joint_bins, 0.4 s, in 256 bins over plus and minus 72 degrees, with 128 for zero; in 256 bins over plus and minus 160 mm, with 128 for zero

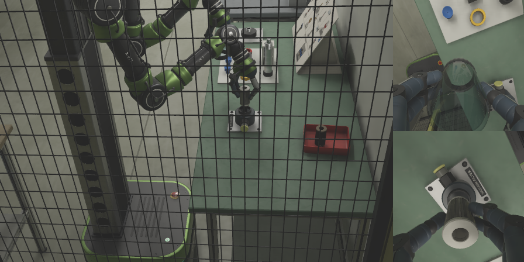R joints -39 11 102 -37 -94 -121, 487 20 135, 0 0 -100, -87 49 0, 29, tips 0 -24 145, 12 22 146, -12 23 147. L joints 12 -12 142 23 -96 152, 386 239 217, 0 0 -100, 90 -44 0, 47, tips 0 34 144, 12 -31 146, -12 -30 146. Torso joints 660. Base. Camera 527 -1562 1222, -11 78 -62, 99 9 -6

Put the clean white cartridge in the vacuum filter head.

128 127 127 128 129 129 28 128 128 128 128 128 128 128 128 128 128 128 128 128 128 128 65 128 128 128 128 128 128 128 128 128 128 128 128 128
